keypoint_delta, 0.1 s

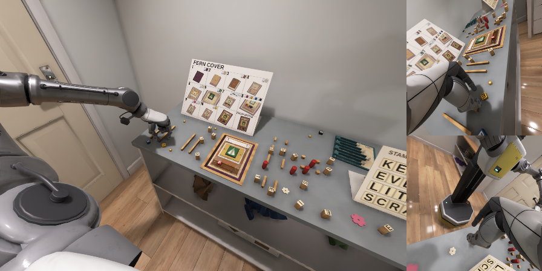R 582 381 102, 0 100 0, -96 0 -28, 10, tips 16 32 134, 16 70 135, 7 47 81, -11 44 71. L -181 490 536, 0 100 0, -98 0 -22, 12, tips 15 -30 135, 16 -70 135, 7 -47 80, -11 -43 71. Base. Head 28 41. Camera 534, 0 66 75, 100 0 0

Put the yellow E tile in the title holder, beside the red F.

R500500500496500498504500501t500500500i500499500m500499500r500500500 L500504498496500499505500501t500500500i500499500m500500500r500500500
